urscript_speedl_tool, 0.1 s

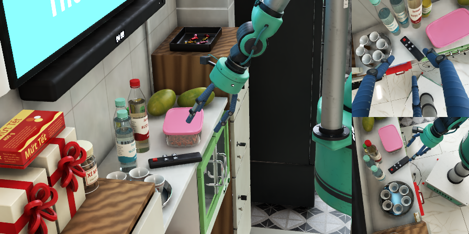R 29 747 1604, -50 85 14, -10 -22 97, 94. Camera 913, -3 42 91, 100 7 0

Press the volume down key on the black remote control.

speedl(in_tool([0.000, 0.000, 0.000, 0.00, 0.00, 0.00]), a=5)
rq_move(8)
